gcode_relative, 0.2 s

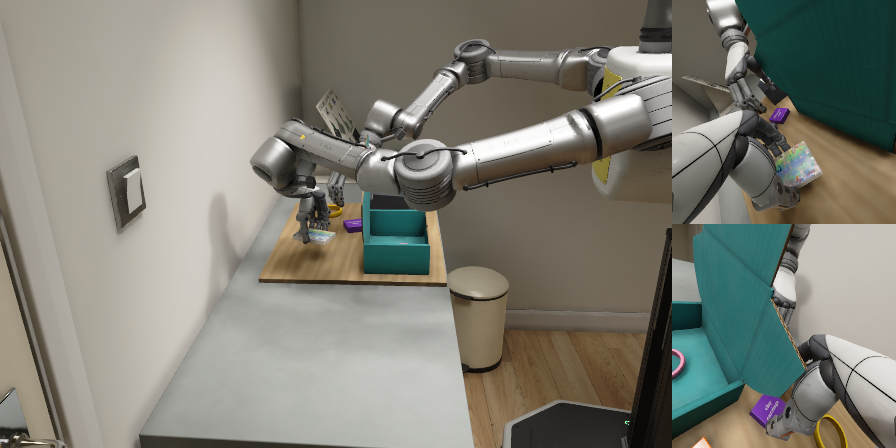R 694 -46 950, -8 14 -99, 73 68 3, 73, tips 11 7 134, 24 96 136, 7 96 136, -11 96 131. L 743 139 927, -7 -1 -100, 17 99 -2, 51, tips 13 -14 134, 25 -81 135, 7 -82 135, -11 -82 132. Base. Camera 312 1299 1449, 29 -88 -38, -95 -30 -3

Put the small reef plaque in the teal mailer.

T1 G91 G1 X1.0 Y0.3 Z-6.7
T2 G91 G1 X-3.6 Y6.7 Z3.6 A0.1 B0.1 C0.5 S36.3
